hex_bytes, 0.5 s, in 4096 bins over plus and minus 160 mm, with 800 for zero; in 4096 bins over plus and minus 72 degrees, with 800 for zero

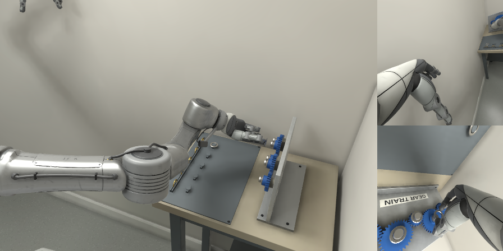R 239 620 778, 89 6 -44, 30 65 70, 12, tips 16 31 123, 19 69 124, 7 49 68, -11 47 61. L -526 307 1158, 0 100 0, -87 0 -50, 104, tips 9 10 133, 25 -112 135, 6 -113 135, -11 -113 131. Base. Camera 758, 0 58 81, 100 0 0

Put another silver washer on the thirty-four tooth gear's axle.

7FA80C8A981D78480CFFF8008008008008008008008008008008008007FC803801800800800000800800800800800800800800800800800800800800800
